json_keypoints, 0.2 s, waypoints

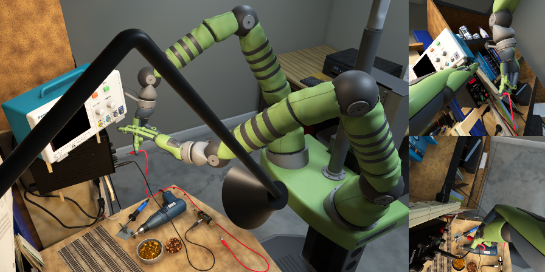R 659 -262 1143, 37 71 -60, -1 -64 -77, 0, tips 16 36 146, 14 56 145, 6 33 75. L 649 -154 1174, 46 -49 -74, -51 55 -67, 31, tips 63 -122 85, 27 -162 112, 4 -174 119. Camera 871 675 1848, -37 -73 -57, -89 45 0
{"right": {"points": [614.4, -347.4, 1214.4, 658.6, -255.3, 1150.7, 658.5, -268.0, 1135.3], "thumb": [16.2, 36.3, 145.9], "index": [14.3, 56.5, 144.6], "middle": [6.4, 33.3, 74.6]}, "left": {"points": [593.8, -95.8, 1263.6, 635.6, -140.2, 1157.1, 661.7, -168.2, 1191.5], "thumb": [63.0, -121.6, 85.1], "index": [27.2, -162.4, 112.1], "middle": [4.4, -173.7, 118.7]}}

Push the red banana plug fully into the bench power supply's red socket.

{"right": {"points": [616.2, -346.0, 1217.3, 661.1, -254.6, 1153.1, 661.1, -267.5, 1137.8], "thumb": [15.6, 48.9, 144.6], "index": [16.5, 40.5, 138.5], "middle": [7.2, 33.7, 71.9]}, "left": {"points": [593.7, -96.1, 1263.7, 635.3, -140.3, 1157.0, 661.7, -168.6, 1191.7], "thumb": [62.8, -121.7, 85.1], "index": [27.2, -162.5, 111.9], "middle": [4.5, -173.8, 118.5]}}
